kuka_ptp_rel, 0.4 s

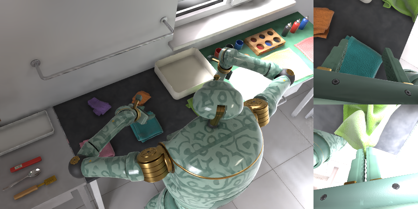R joints 62 72 -48 130 134 -129 68, 357 -319 233, 1 1 -100, 54 -84 0, 5. L joints 56 52 -69 126 81 -54 13, 409 63 163, 23 -70 -67, -94 -34 3, 61. Torso joints 348. Base. Camera -288 493 1451, 46 -32 -83, -49 -87 6

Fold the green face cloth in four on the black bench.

R: PTP_REL {A1 17.42, A2 -5.55, A3 -6.39, A4 -3.45, A5 15.10, A6 -9.58, A7 -3.26}
R: GRIP(6.8)
L: PTP_REL {A1 -3.26, A2 0.45, A3 1.54, A4 -4.56, A5 15.03, A6 10.70, A7 -26.68}
